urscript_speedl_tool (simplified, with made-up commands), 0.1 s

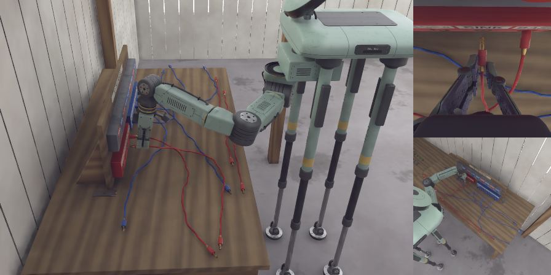R -234 870 1259, -18 98 -1, -5 0 100, 12. Base. Camera 938, 1 56 83, 100 -1 0

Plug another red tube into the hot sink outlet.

speedl(in_tool([0.027, 0.004, 0.010, 0.00, 0.00, 0.00]), a=5)
rq_move(255)
set_base([0.000, 0.000, 0.00])
